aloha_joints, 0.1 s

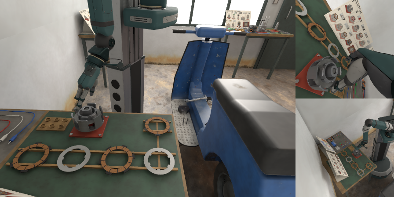R joints 95 56 125 -44 -28, 15 -465 139, -30 -13 -95, 29 -96 5, 65, tips 15 -7 124, 17 102 125, 6 45 88. Torso joints 830. Base. Camera 462 -824 499, -37 75 -55, 89 46 3
[1.663, 0.982, 2.179, -0.775, -0.489, 0.68, 0.015, -0.007, 0.124, 0.017, 0.102, 0.125, 0.006, 0.045, 0.088, 0.830, 0.000, 0.000, 0.000]

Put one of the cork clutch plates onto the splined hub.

[1.663, 0.982, 2.179, -0.775, -0.489, 0.75, 0.015, -0.013, 0.123, 0.015, 0.106, 0.123, 0.006, 0.044, 0.076, 0.830, 0.000, 0.000, 0.000]
